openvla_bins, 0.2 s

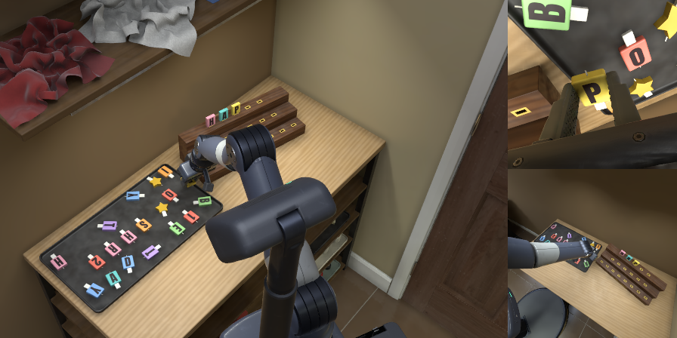R -198 35 1835, -33 42 84, -78 38 -50, 31. Base. Camera 1461, 4 -67 -74

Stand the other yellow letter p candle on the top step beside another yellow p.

143 103 120 114 144 186 64 128 128 128
